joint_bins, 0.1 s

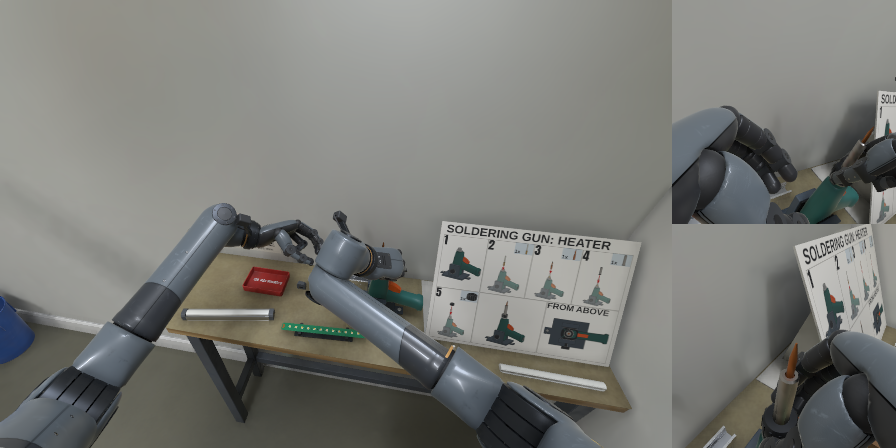R joints 45 3 -53 71 -7 -102 139, 643 1 166, 46 12 -88, 25 -97 0, 28, tips 17 25 123, 26 69 124, 6 69 124, -13 40 63. L joints 23 36 -9 88 90 -64 12, 618 159 209, -23 -81 -54, -96 28 -1, 27, tips 17 -25 123, 25 -68 125, 6 -68 124, -13 -41 67. Torso joints 702. Base. Camera 135 17 708, 76 14 -63, 18 -98 0

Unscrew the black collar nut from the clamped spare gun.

130 125 129 124 128 127 131 61 128 128 128 128 128 128 128 127 128 128 128 128 128 128 128 128 128 128 128 72 128 128 128 128 128 128 128 128 128 128 128 128 128 128 128 128
